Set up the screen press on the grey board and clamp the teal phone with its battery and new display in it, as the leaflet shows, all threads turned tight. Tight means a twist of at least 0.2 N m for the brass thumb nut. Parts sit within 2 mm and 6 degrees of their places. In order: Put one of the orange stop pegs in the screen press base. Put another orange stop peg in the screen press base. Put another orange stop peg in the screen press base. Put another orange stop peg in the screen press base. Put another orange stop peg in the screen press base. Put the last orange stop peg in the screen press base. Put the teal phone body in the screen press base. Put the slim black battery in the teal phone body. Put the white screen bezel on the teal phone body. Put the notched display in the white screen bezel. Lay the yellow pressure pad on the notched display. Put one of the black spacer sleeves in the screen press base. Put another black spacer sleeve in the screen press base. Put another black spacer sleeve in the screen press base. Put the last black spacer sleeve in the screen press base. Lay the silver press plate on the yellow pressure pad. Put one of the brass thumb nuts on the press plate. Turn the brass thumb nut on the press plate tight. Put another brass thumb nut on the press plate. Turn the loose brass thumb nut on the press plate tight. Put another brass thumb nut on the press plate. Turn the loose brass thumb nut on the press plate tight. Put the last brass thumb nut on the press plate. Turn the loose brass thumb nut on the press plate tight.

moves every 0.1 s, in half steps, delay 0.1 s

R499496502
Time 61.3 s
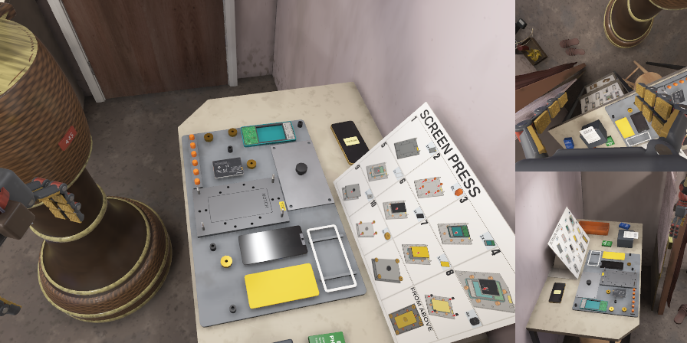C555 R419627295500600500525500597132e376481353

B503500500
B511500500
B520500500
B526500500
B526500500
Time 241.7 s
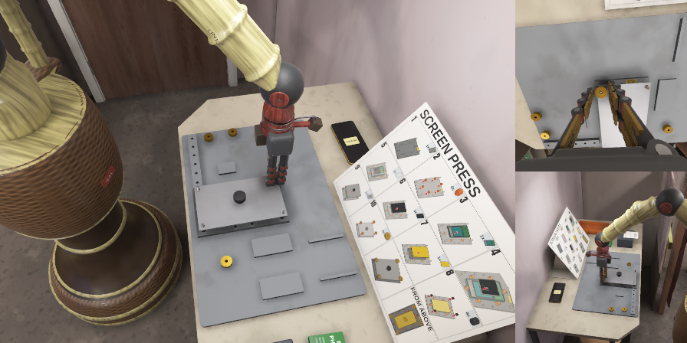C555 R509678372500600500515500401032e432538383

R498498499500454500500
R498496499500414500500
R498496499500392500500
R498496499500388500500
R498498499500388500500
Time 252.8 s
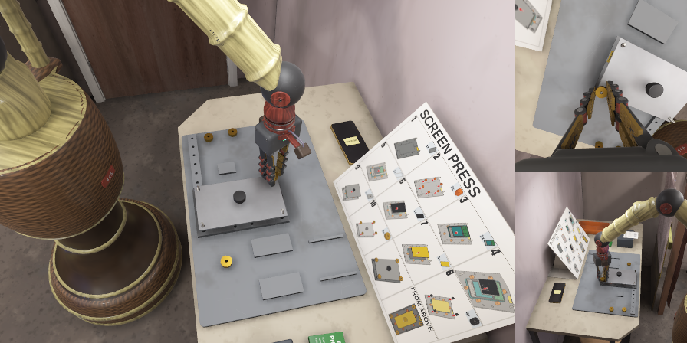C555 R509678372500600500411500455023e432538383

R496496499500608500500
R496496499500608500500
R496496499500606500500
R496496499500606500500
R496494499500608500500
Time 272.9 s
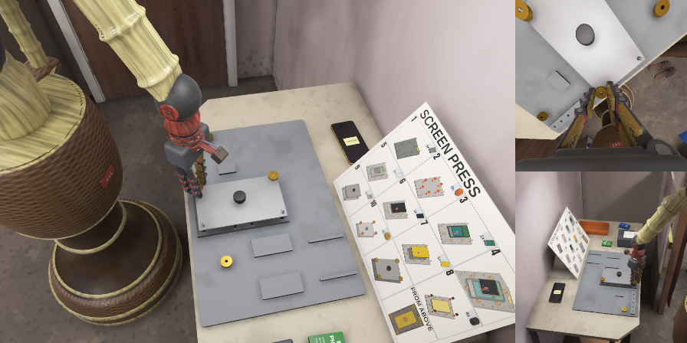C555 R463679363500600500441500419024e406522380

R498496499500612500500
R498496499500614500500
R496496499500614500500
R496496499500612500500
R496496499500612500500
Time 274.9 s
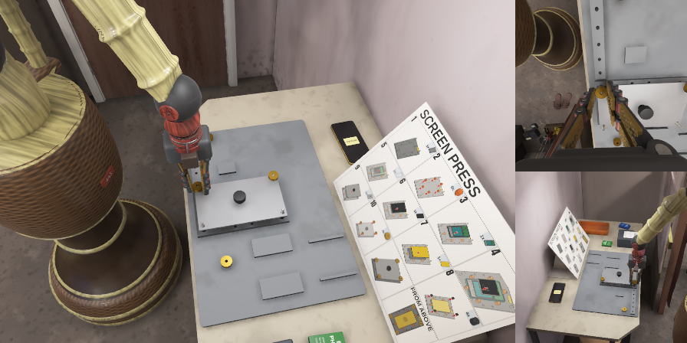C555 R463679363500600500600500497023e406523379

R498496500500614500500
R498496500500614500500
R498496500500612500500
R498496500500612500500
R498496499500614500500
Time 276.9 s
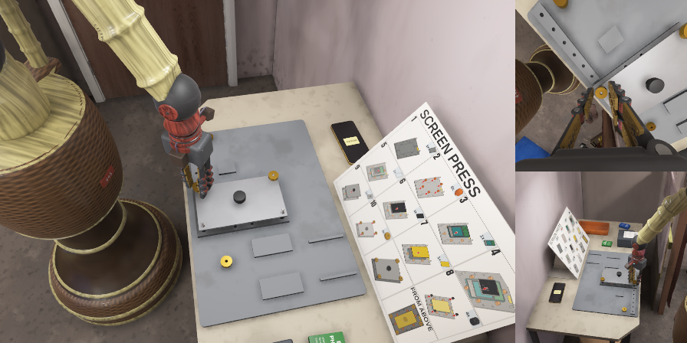C555 R463679363500600500597500478031e406523380

R498496499500386500500
R498496499500386500500
R498496499500388500500
R498498499500388500500
R498498499500388500500
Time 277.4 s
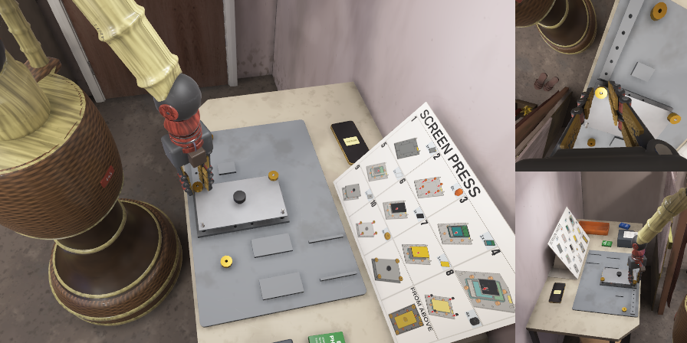C555 R463679363500600500569500572031e406523380

R498498500500388500500
R498496499500388500500
R498496499500386500500
R498496499500386500500
R498498500500388500500
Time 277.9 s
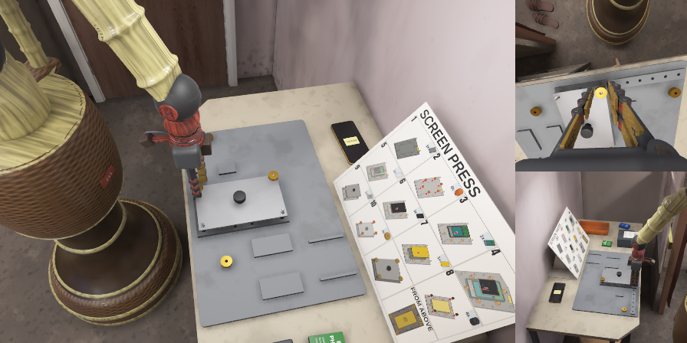C555 R463678363500600500473500596031e406523380

R498498500500388500500
R498498499500388500500
R498496499500388500500
R498496499500388500500
R498496499500386500500
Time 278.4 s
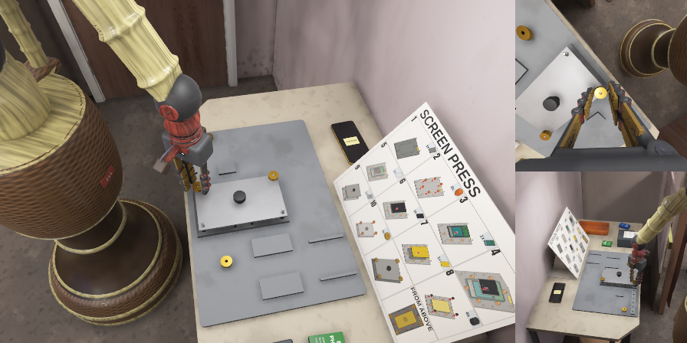C555 R463679363500600500404500528031e406523380

R498498499500386500500
R500498500500388500500
R500498500500388500489
R498496499500388498500
R498496499501396498500
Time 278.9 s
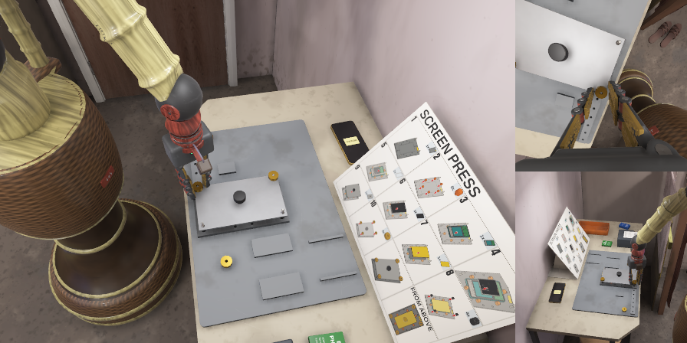C555 R463679363500600500427500432031e406523380

R498496499502434500500
R498498499500474500500
R498498500
R498498500500500500500
R498498500500500500496
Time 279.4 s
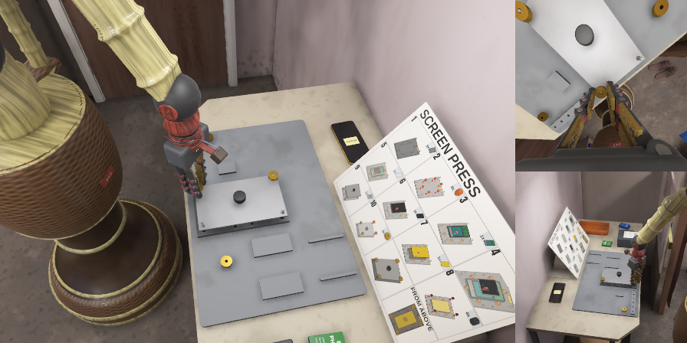C555 R463678363500600500451500413024e406523380

hold
hold
R498498500500546500500
R498498500500592500500
R498498499500612500500
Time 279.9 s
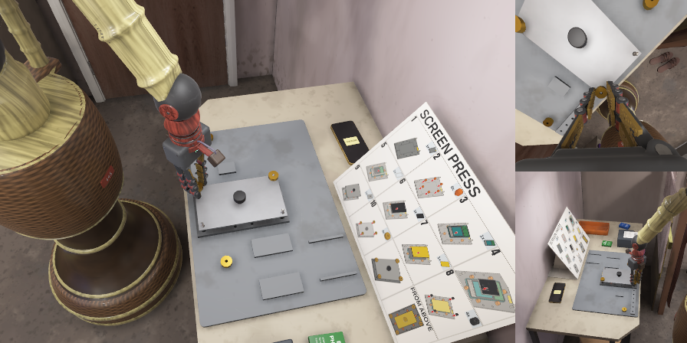C555 R463679363500600500426500433024e406523380

R498498499502612500500
R498498500502612500500
R498498500500612500500
R498498500500612500500
R498498500500614500500
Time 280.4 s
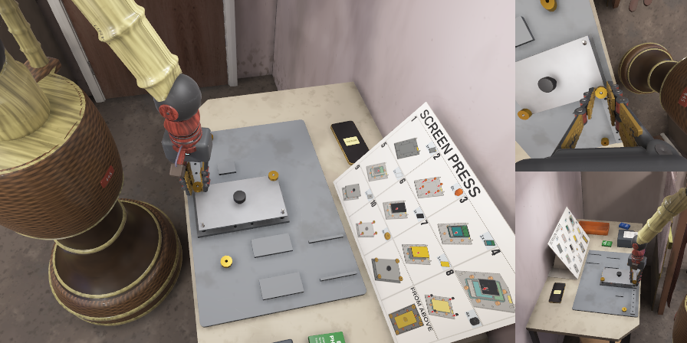C555 R463679363500600500404500529024e406523380

R498498500500614500500
R498498499500612500500
R498498499502612500500
R498496499502614500500
R498496500500614500500
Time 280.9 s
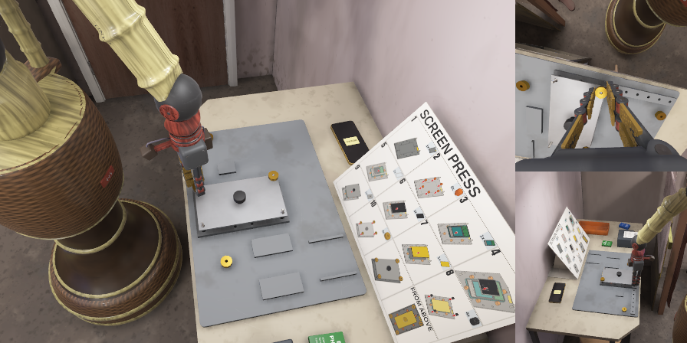C555 R463679363500600500476500597024e406523380

R498496500500612500500
R498496500500612500500
R498496499500612498500
R498496499500612498500
R498496499500612500500
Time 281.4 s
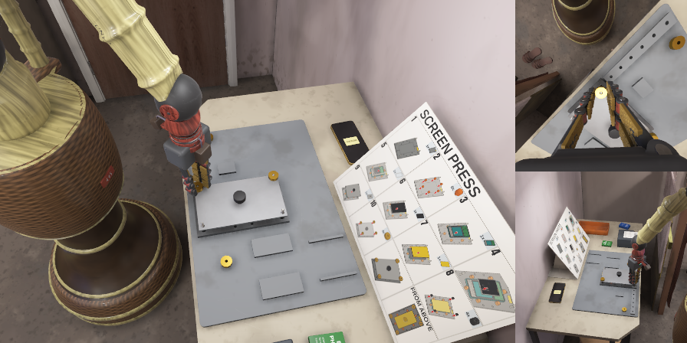C555 R463679363500600500570500571024e406523380

R498496500502614500500
R498496500500614500500
R498496500500612500500
R498496500500612500500
R498496499500614498500
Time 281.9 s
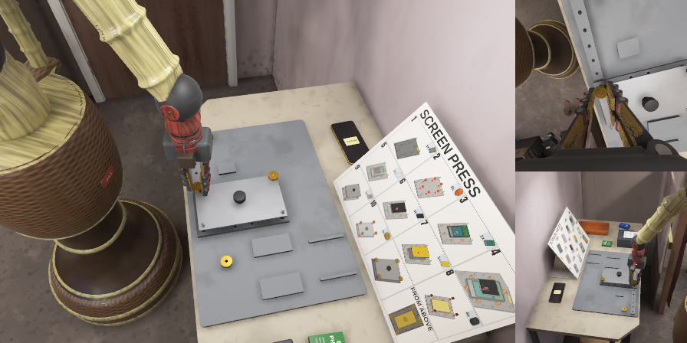C555 R463679363500600500597500477024e406523380

R498496499500614498500
R498496500500612500500
R498496500500612500500
R498496500500612500500
R498496500500606500510
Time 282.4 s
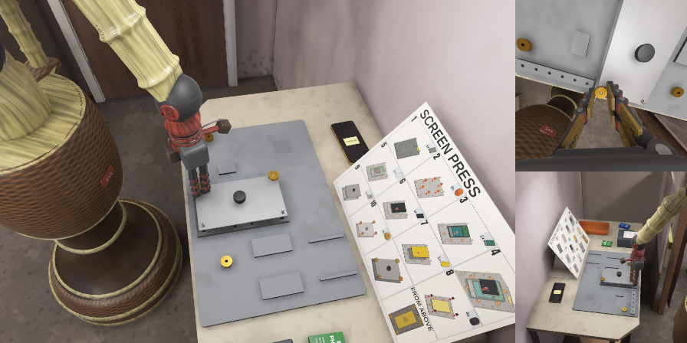C555 R463679363500600500530500405024e406523380

R498496500500568500508
hold
hold
hold
hold
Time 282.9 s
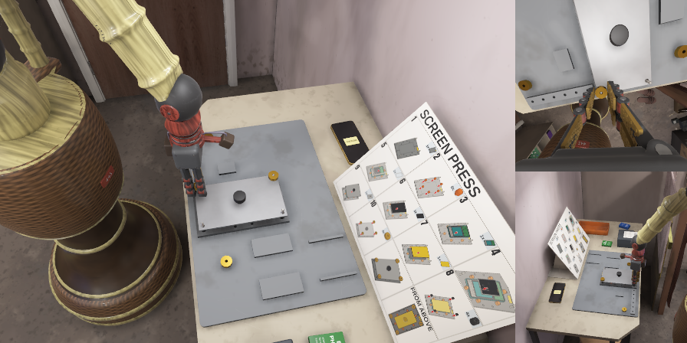C555 R463678363500600500501500400032e406523380

R498498499500492498500
R498498499500454498500
R498498499500414500500
R498496499500392500500
R498496499500388500500
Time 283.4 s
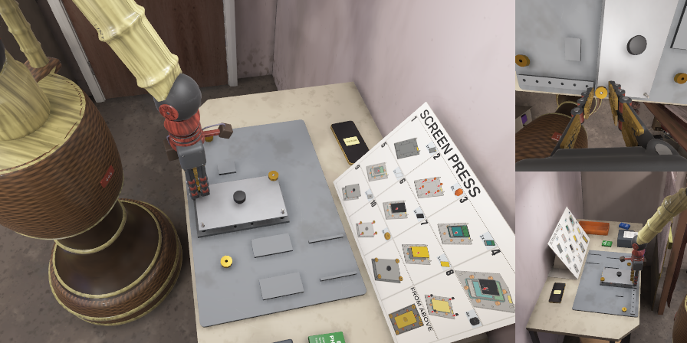C555 R463679363500600500550500414032e406523380

R496496499500388500500
R496498499500388500500
R498498499500386500500
R498498499500386500500
R498498500500388500500
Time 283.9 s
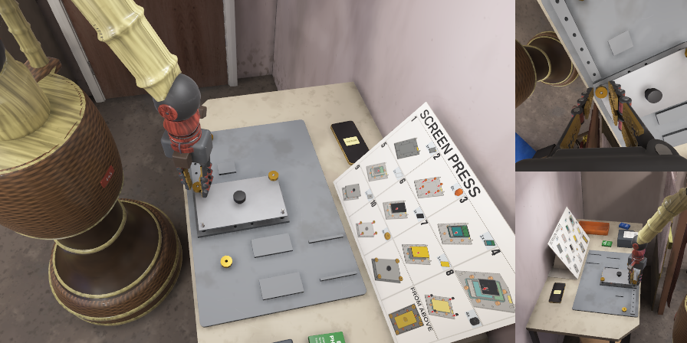C555 R463679363501600500600499499032e406523380

R498496500500388500500
R498496499500388500500
R498496499500388500500
R498498499500388500500
R498498499500386500500
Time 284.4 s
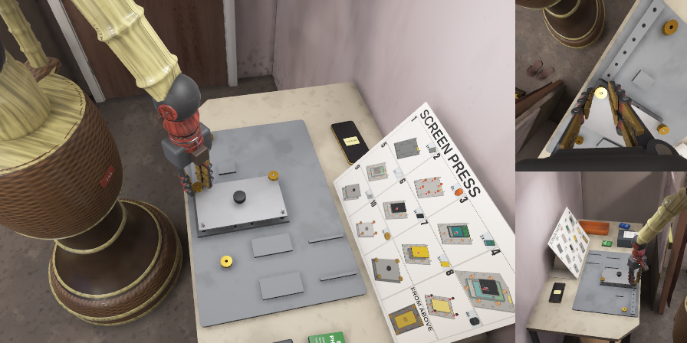C555 R463679363500600500553500585032e406523380

R498498499500386500500
R500496498500388500500
R500496498500388500500
R498498499500388500500
R498498500500388500500
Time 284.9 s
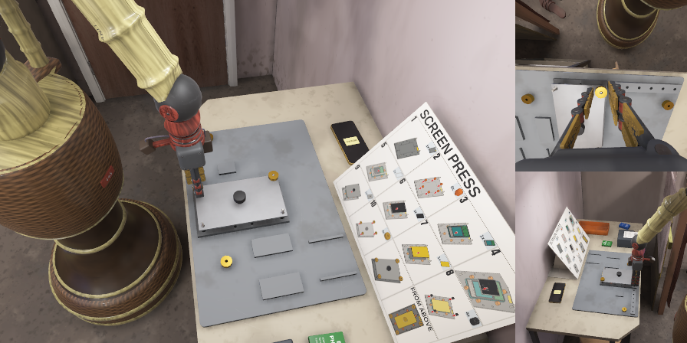C555 R463679363500600500454500589032e406523379

R498498500500388498500
R498496499500386498500
R498496499500386500500
R498496499500388500500
R498498500500388500500
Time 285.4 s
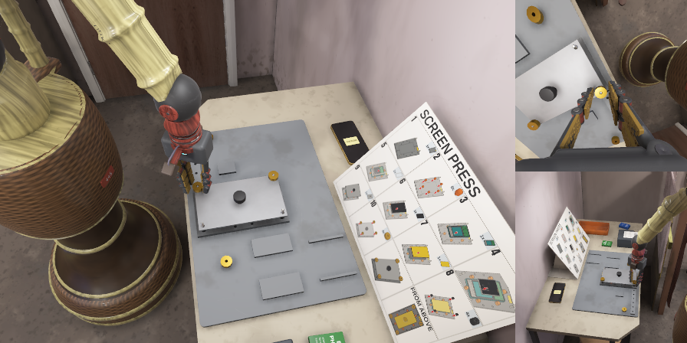C555 R463679363500600500400500507032e406523380

R498498500500388500500
R498496499500388500489
R498496499500388498500
R498498499500394498500
R498498500500432500500
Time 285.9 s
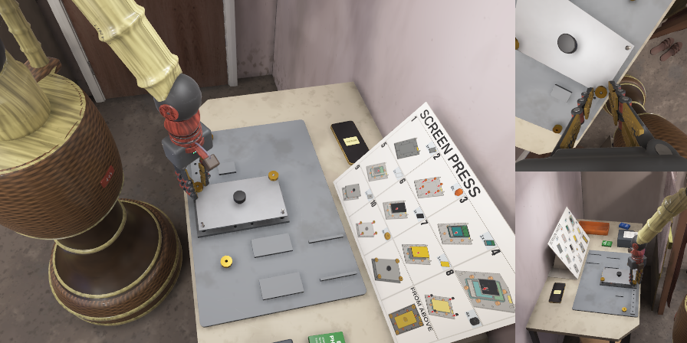C555 R463679363500600500441500419032e406523380

hold
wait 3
R498496499500500500496
hold
hold
R498496499500546500500
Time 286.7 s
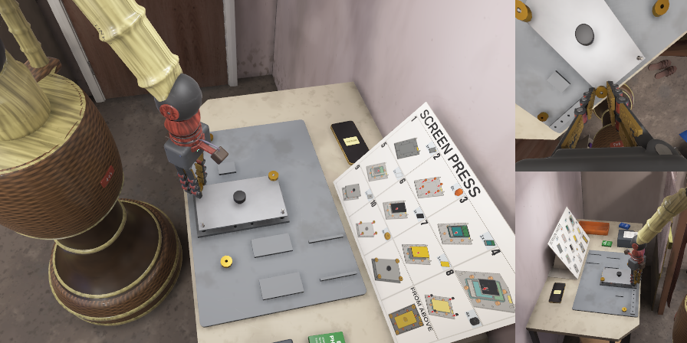C555 R463679363500600500450500413024e406523380

R498496499500590500500
R498496499500610500500
R498496499500612500500
R496496499500614500500
R496496499500614500500
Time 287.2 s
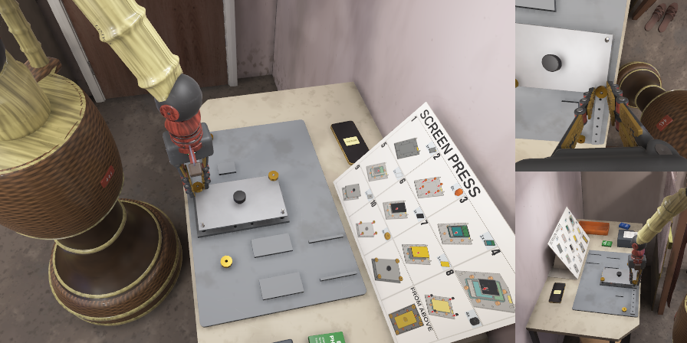C555 R463679363500600500401500488024e406523380

R496496499500612500500
R496496499500612500500
R496496499500612500500
R496496501500612500500
R496496501500612500500
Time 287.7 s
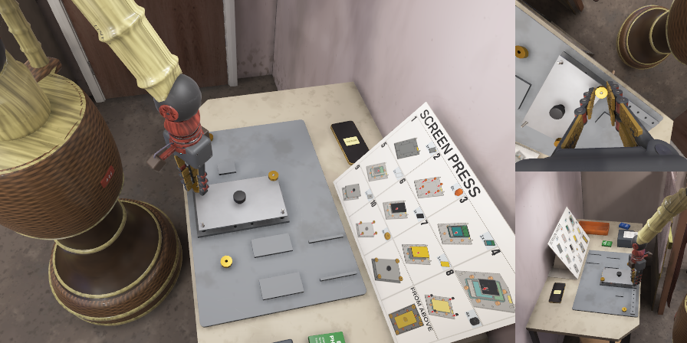C555 R463679363500600500438501579024e406523380

R496496501502614500500
R496496501502614500500
R498496500500612500500
R498496500500612500500
R498496500502612500500
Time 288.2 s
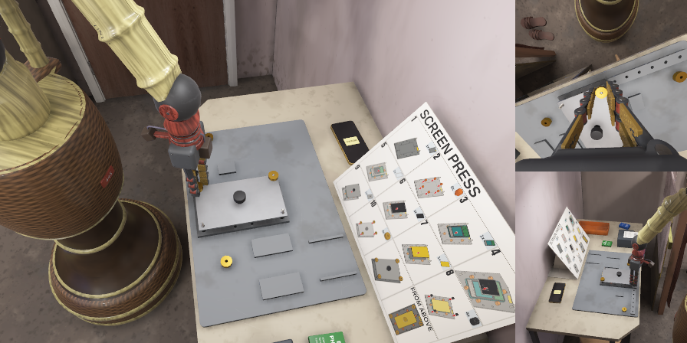C555 R463679363500600499536501593024e406523380

R498496500502612500500
R498496500502612500500
R498496500500614500500
R498496500500614500500
R498496500500612498500
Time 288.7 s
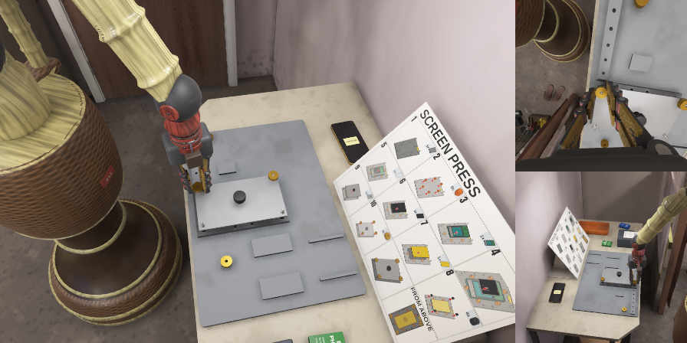C555 R463679363500600500598500518024e406523380

R498496499500612498500
R498496499500612500500
R498496499500612500500
R498496499500612500500
R498496499500614498500
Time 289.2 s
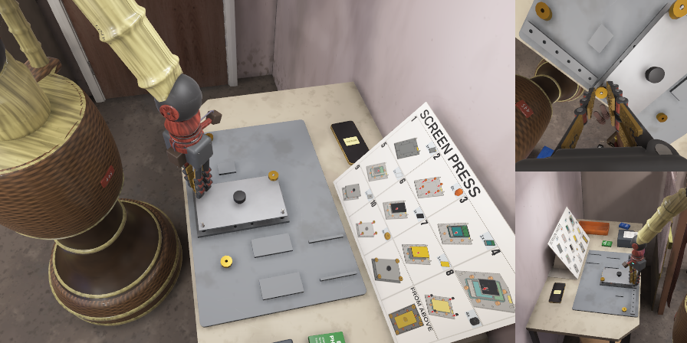C555 R463679363500600500566500425024e406523380

R498496499500614498500
R498496499500604500510
R498496499500566500508
R498496499500526500500
hold
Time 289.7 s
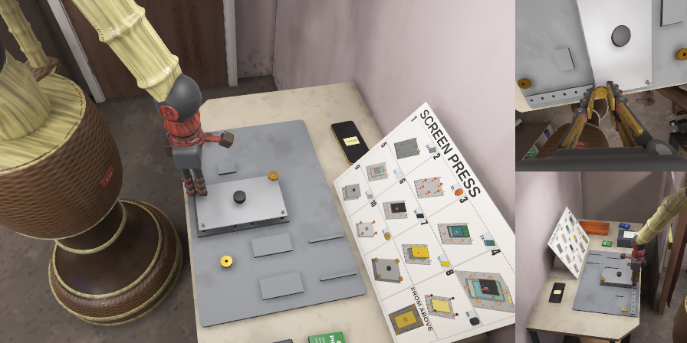C555 R463679363500600500501500400024e406523380

hold
R498496499
R498496499500492500500
R498496499500456500500
R498498499500414500500
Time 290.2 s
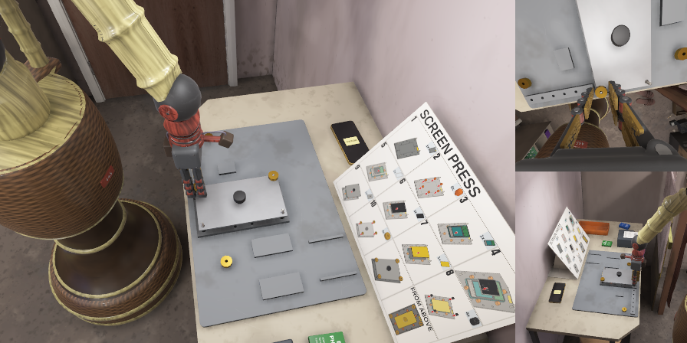C555 R463678363500600500514500401032e406523380

R498498500500394500500
R498498500500390500500
R498496499500390500500
R498496499500390500500
R498496499500390500500
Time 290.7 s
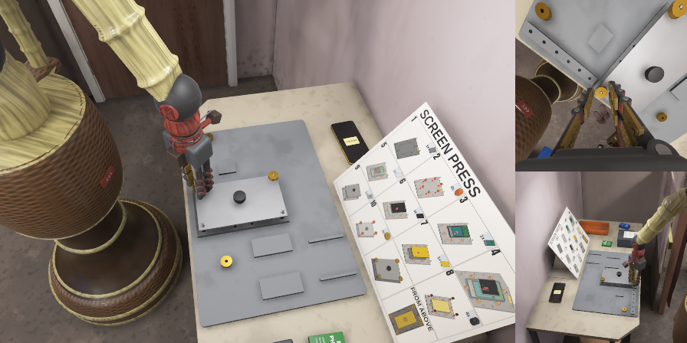C555 R463679363500600500590500457032e406523380

R498498499500390500500
R498498499500390500500
R498498500500390500500
R498496500500390500500
R498496499500390500500
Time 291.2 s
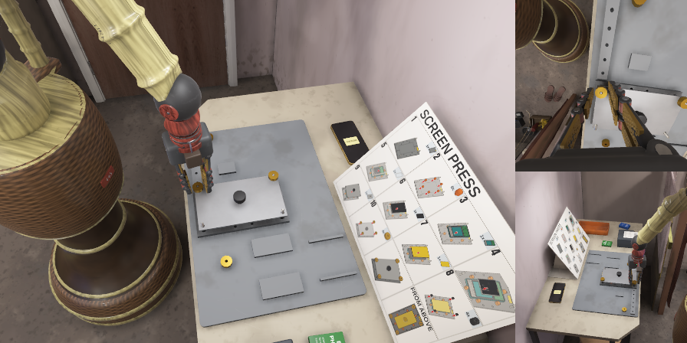C555 R463679363500600500585500553032e406523380

R498496499500390500500
R498498499500390500500
R498498499500388500500
R498498499500388500500
R498496499500390500500
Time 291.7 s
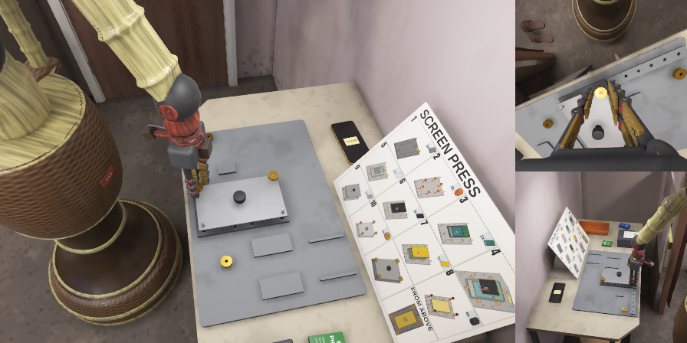C555 R463679363500600500499500600032e406523380

R498496500500390500500
R498498500500390500500
R498498499500390500500
R498498499500390500500
R500496498500390500500
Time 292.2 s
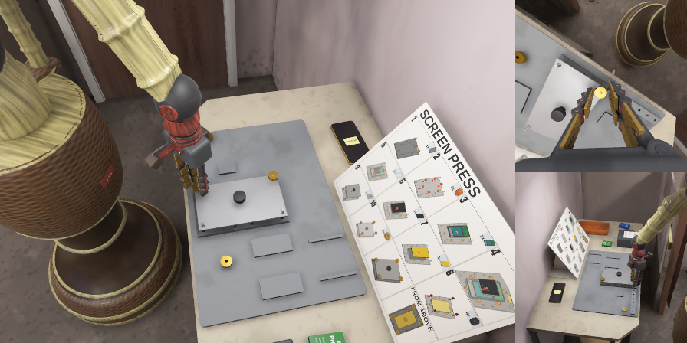C555 R463679363500600500415500553032e406523380

R498496500500390500500
R498496500500390500485
R498498499500390500500
R498498499500398498500
R498498499500434498500
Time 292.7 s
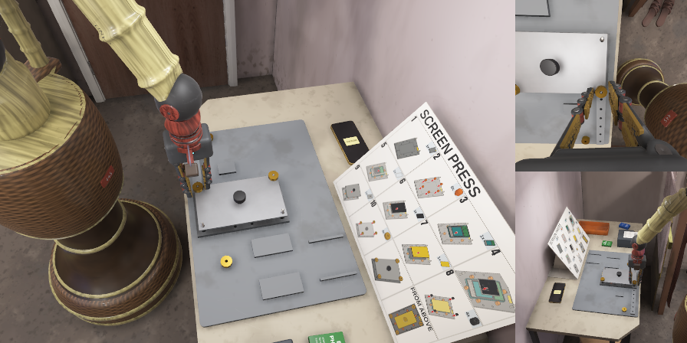C555 R463679363500600500409500459030e406523380

R498496499500474500500
hold
R498496499
hold
R498496499500502500490
hold
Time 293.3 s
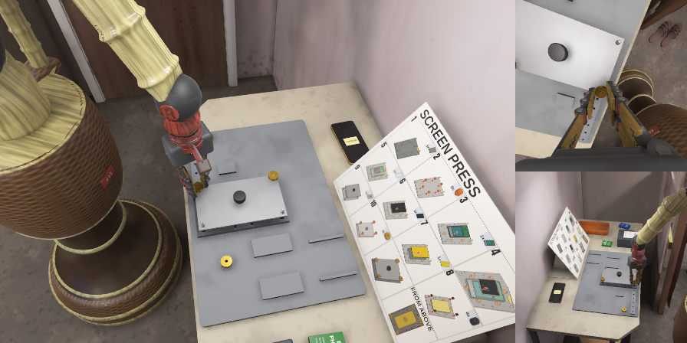C555 R463679363500600500414500449023e406523380

hold
R498496499500542500500
R498496499500586500500
R498496499500604500500
R498496499500604500500
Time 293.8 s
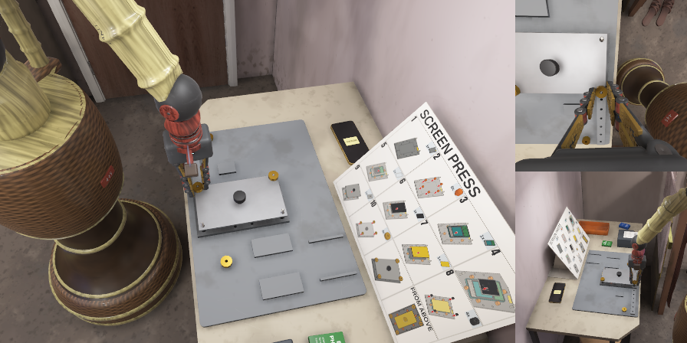C555 R463679363500600500400500495023e406523380

R498496499500606500500
R498496499500606500500
R498496499500606500500
R498496499500606500500
R496496499500606500500
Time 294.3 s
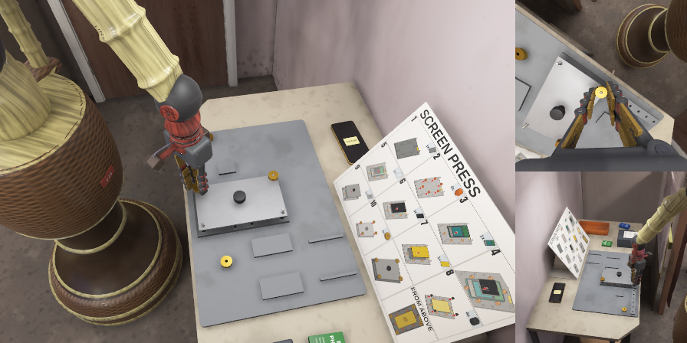C555 R463679363500600500439500579023e406523380

R496496499500606500500
R496496499500606500500
R496496501500606500500
R496496501500606500500
R496496501500606500500
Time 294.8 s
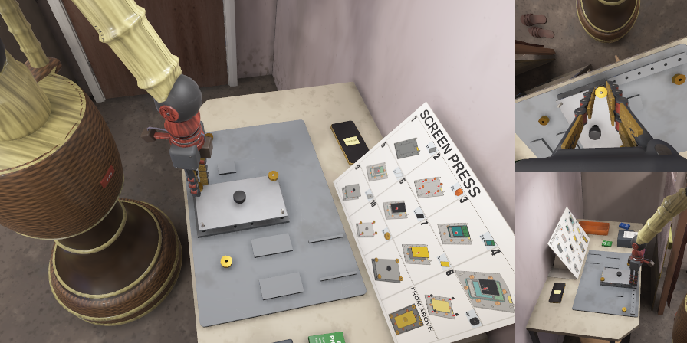C555 R463679363500600500531500595023e406523380

R496496501500606500500
R496496501500604500500
R498496500500604500500
R498496500500606500500
R498496500500606500500
